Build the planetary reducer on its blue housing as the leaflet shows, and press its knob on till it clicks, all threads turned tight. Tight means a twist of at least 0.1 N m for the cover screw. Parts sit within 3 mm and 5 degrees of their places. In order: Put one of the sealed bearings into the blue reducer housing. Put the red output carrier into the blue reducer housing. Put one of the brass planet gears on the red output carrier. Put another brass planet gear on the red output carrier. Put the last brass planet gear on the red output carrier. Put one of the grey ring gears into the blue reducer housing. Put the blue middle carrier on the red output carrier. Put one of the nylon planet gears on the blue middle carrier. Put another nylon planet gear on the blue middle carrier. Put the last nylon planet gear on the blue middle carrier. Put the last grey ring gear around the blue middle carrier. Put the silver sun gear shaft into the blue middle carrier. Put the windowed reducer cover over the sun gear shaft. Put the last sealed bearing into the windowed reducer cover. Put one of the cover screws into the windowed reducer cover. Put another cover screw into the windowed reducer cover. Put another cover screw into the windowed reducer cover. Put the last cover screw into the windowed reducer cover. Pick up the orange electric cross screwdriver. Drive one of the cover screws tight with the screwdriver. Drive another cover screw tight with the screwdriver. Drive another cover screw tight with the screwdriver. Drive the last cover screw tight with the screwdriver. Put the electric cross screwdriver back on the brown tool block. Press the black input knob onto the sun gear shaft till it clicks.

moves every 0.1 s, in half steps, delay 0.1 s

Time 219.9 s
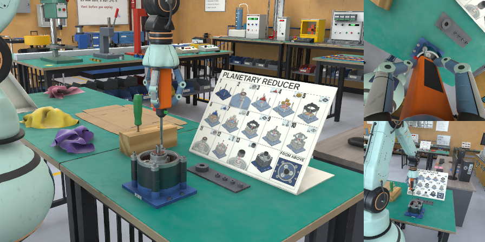C516 R488554495500600500570500428040t500476645i524517646m473512645e430435464

R471486476500508500500t501514494i459487474
R455492461500512500500t501514494i460487475m538487478
R445496452500514500500m538487477
R439498448500514500500i460486474
R451498460499512502500
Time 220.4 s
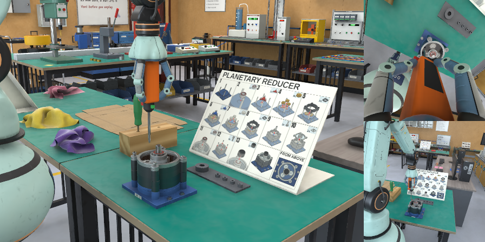C516 R479550488500600501564500423040t500476645i524517646m473512645e420430457

R468498473499508502500m539488477
R485500486
Ri461486475
Rm539489478
hold
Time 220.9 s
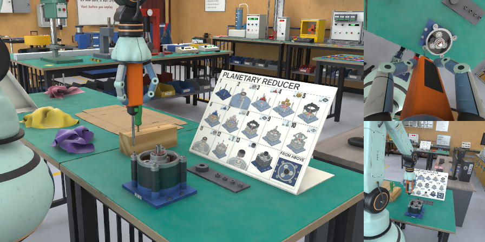C516 R471550481500600501559501419040t500476645i524517646m473513645e413428453

Ri461485475
hold
Rm539489477
hold
Ri461485475m539490477
R499502502i462485475
R499508502
